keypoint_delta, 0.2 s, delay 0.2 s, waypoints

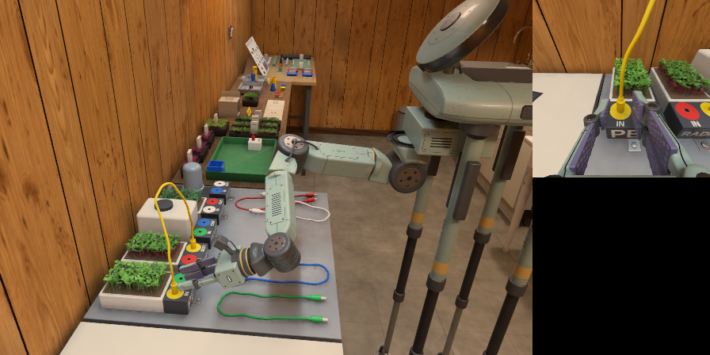R -177 660 758, -91 41 9, 9 -1 100, 34. Base. Camera 751, 1 45 89, 100 -2 0

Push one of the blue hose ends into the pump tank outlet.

R534433504540561497524547487 B499500500
